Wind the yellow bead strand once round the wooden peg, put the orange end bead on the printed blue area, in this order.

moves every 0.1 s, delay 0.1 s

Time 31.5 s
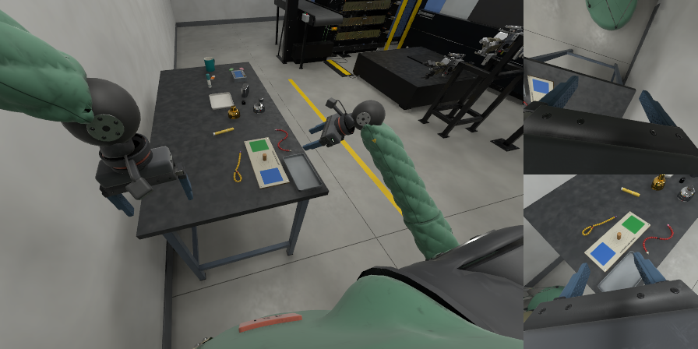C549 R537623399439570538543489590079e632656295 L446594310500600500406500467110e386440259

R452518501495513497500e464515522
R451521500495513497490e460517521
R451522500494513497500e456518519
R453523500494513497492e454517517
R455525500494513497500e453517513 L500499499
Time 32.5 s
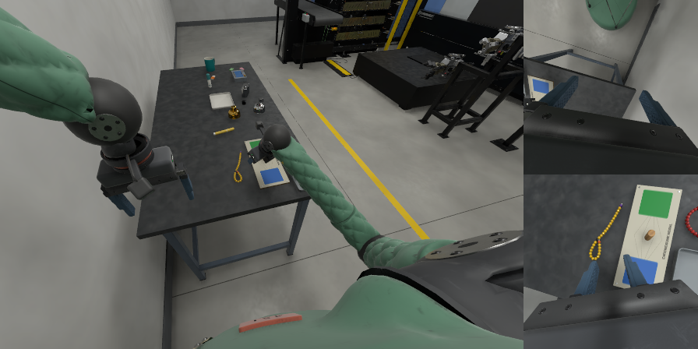C549 R489651401468584543580499560045e596667314 L447594310500600500406500467110e388439260

R466529500494513497500e493480537
R474525499495511498500e494482531
R482518499496508498500e495485524
R489510499497505499500e495490516
R494504499498503500500e496494509
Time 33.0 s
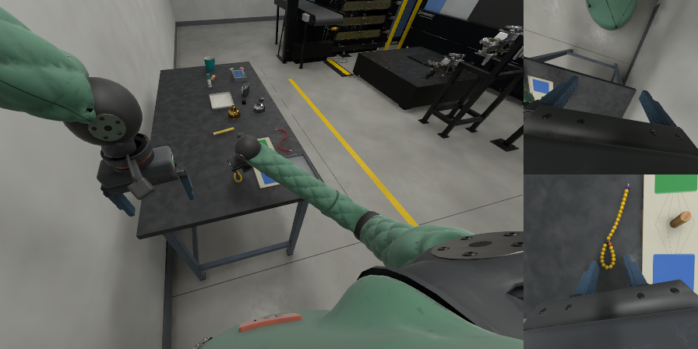C549 R476664401480589541590500544045e593659328 L447594309500600500406500467110e388439259

Re497498505
R500499499
hold
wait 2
R499498498
R500497498
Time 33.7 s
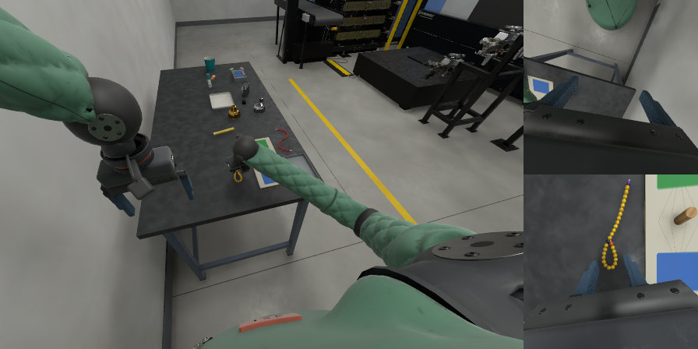C549 R476665401480589540590500543045e593658329 L447594310500600500406500467110e388439259

R500497498
hold
hold
R499502500500500500497e500496505
R499507502e504492508
R500514505500498499500e508488511
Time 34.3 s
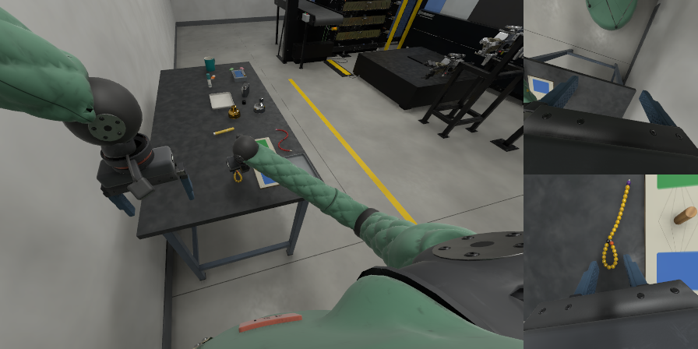C549 R476665402480589540590500543042e595657330 L447594310500600500406500467110e388439259

R500519507499496499497e505491509
R499520508498496499500
R498517508498497499497
R497513507499497499500
R498511506500498500497
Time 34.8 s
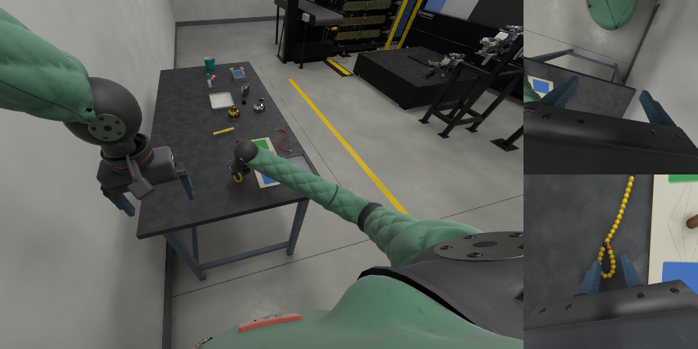C549 R475675406480591537588500548036e596654332 L447594309500600500406500467110e388439259

R498509505
R498507504500500500497
R498505503
R499505502500500499497
hold
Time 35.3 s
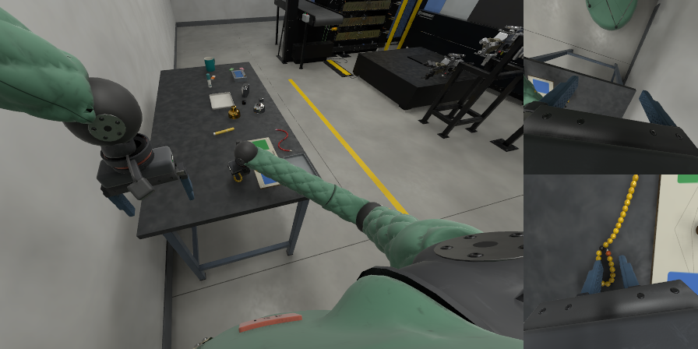C549 R474678409479591536587501550027e595655333 L447594310500600500406500467110e388439260

R500506501501501499497
hold
R500505500501501499497
hold
R500503500500500499497
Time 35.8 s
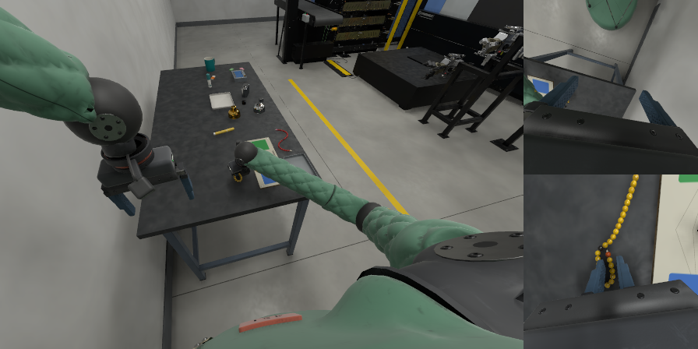C549 R474679409479591537587501549021e595655333 L447594310500600500406500467110e388439260

hold
R500501499501500499497
hold
R500498499500501499497
hold
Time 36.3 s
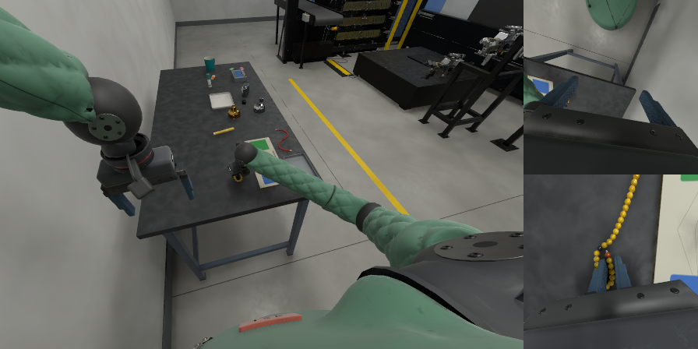C549 R474680409479591537587500549012e595655332 L447594310500600500406500467110e388439259

R500498499500500500497
hold
R499498499501500500497
R499498499
R499498499500500500500
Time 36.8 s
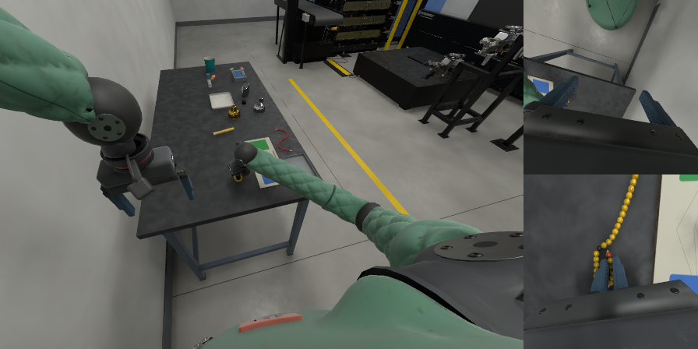C549 R474680409480591537587499549009e595655332 L447594309500600500406500467110e388439259

hold
hold
hold
R501493499
R501486500501498500500
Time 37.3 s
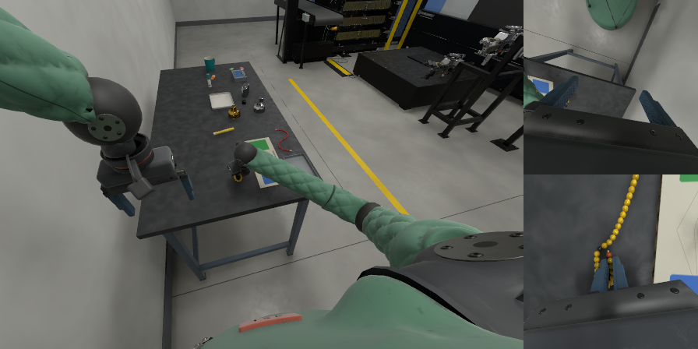C549 R474680409480591537587500549009e595655332 L447594309500600500406500467110e388439259

R501475503501497499500
R501465506502495499500
R501455510503493498500
R501452512503491498500
R500449515503490498500
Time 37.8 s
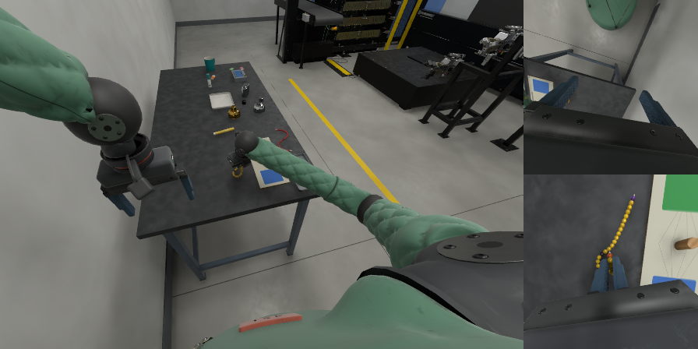C549 R475663412478590538582496557009e597647341 L447594309500600500406500467110e388439259

R501448517503489498500e495477524
R502449519504488497500
R504452519504488497500
R508451521505487498500
R513453520505486498500
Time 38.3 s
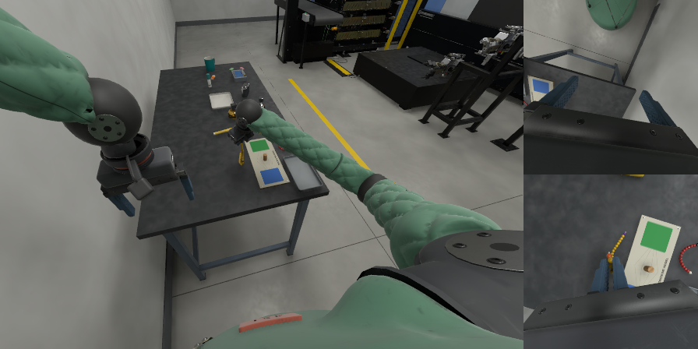C549 R477637422474588539568488572009e598633352 L447594309500600500406500467110e388439259

R519458519505485497500
R524466516504486497500
R528476511504489498500
R529485506503492498500e522490496
R525492501502494499500e518496494
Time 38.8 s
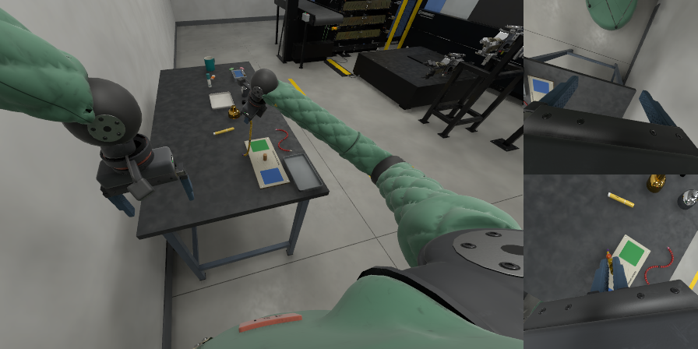C549 R489620431469587539549479585009e610621355 L447594309500600500406500467110e388439258

R519496499501496499500 L499499498
R513499498
R508500498501499500500
hold
R501499499500500500500
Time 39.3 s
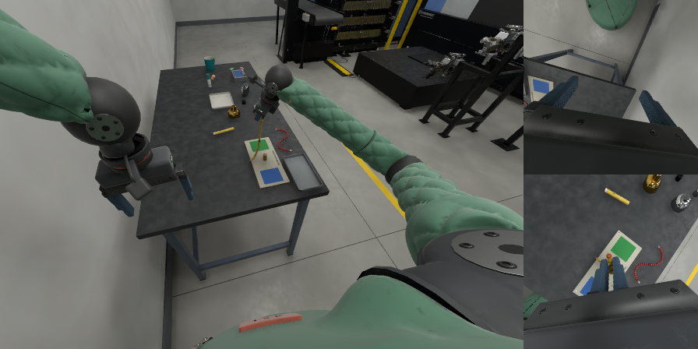C549 R497620431468586539544477587009e616620352 L446594309500600500406500467110e387439258

hold
hold
R499498498
hold
R498497498
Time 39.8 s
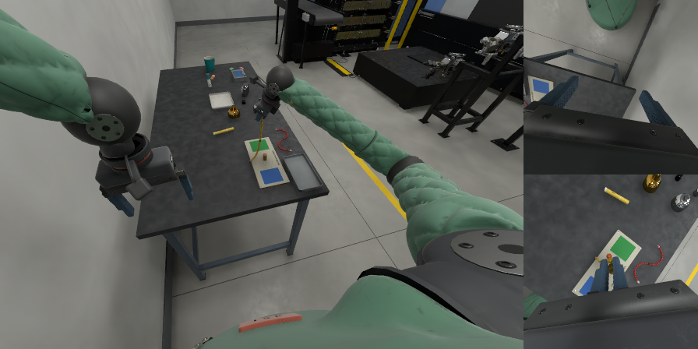C549 R497619431468586539544477587009e616620352 L447594309500600500406500467110e387439258

R498497497
hold
hold
hold
hold
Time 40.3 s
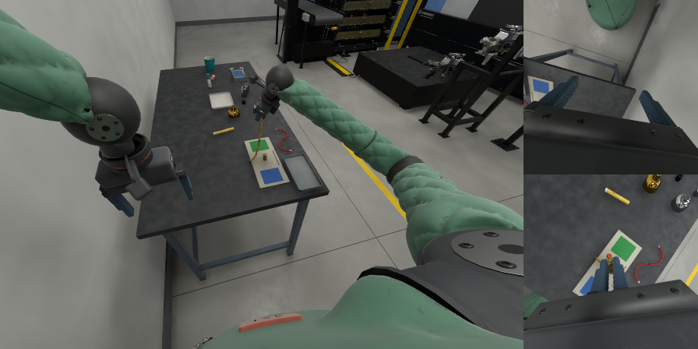C549 R497619431468586539544477587009e616620353 L447594309500600500406500467110e387439258

hold
hold
hold
hold
hold
